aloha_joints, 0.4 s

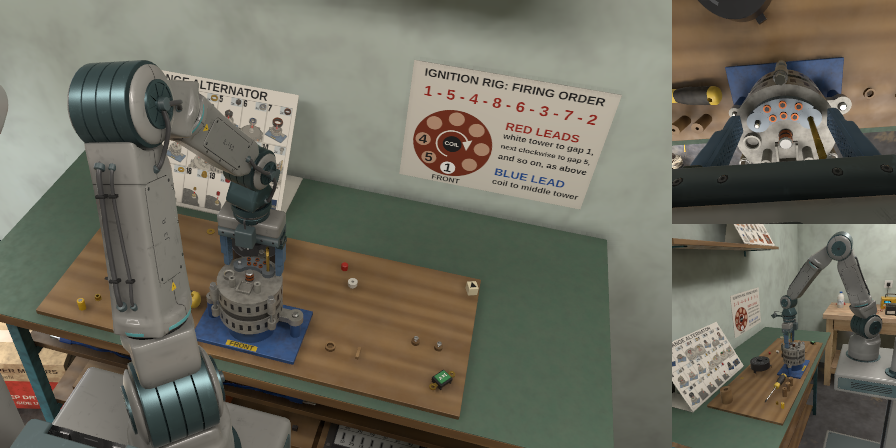R joints -41 20 -42 128 21 39 -16, 437 30 166, 0 0 -100, 1 -100 0, 88. Torso joints 590. Base. Camera -416 -314 1087, 73 17 -67, 26 -96 4
[-0.723, 0.346, -0.737, 2.228, 0.370, 0.687, -0.285, 0.80, 0.590, 0.000, 0.000, 0.000]

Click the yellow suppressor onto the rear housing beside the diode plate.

[-0.827, 0.211, -0.809, 2.166, 0.208, 0.839, -0.120, 0.80, 0.590, 0.000, 0.000, 0.000]
